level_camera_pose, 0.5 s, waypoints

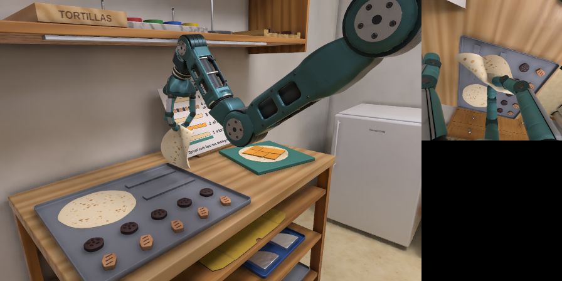R -107 200 839, -10 99 -4, 49 1 -87, 65, tips 0 -102 144, 8 5 152, -9 5 152. Base. Camera 384, -1 28 96, 100 3 0
R473550460490599496549501413065t500500500i500500500m500500500 B500500500

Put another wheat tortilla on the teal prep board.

R494551483486599496534501406050t500499500i492496496m509495495
